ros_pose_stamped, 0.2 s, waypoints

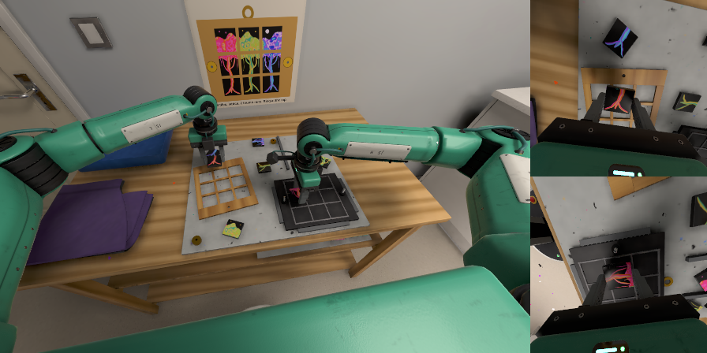R 473 -180 64, -2 1 -100, 100 0 -2, 49. L 653 79 79, -1 1 -100, -1 -100 -1, 49. Base. Head -10 49. Camera 133 -14 556, 65 -11 -75, -17 -99 0
right_pose: {position: {x: 0.4726, y: -0.1800, z: 0.0642}, orientation: {x: -0.709, y: -0.706, z: 0.001, w: 0.010}}
right_gripper: {position: 0.0490}
left_pose: {position: {x: 0.6527, y: 0.0787, z: 0.0792}, orientation: {x: -1.000, y: 0.003, z: 0.005, w: 0.007}}
left_gripper: {position: 0.0490}
base: {forward: 0.0000, left: 0.0000, turn_left: 0.000}
head: {pan: -0.168, tilt: 0.850}

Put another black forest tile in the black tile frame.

right_pose: {position: {x: 0.4737, y: -0.1798, z: 0.0608}, orientation: {x: -0.708, y: -0.706, z: 0.001, w: 0.010}}
right_gripper: {position: 0.0399}
left_pose: {position: {x: 0.6528, y: 0.0786, z: 0.0793}, orientation: {x: -1.000, y: 0.003, z: 0.005, w: 0.007}}
left_gripper: {position: 0.0390}
base: {forward: 0.0000, left: 0.0001, turn_left: 0.000}
head: {pan: -0.171, tilt: 0.851}
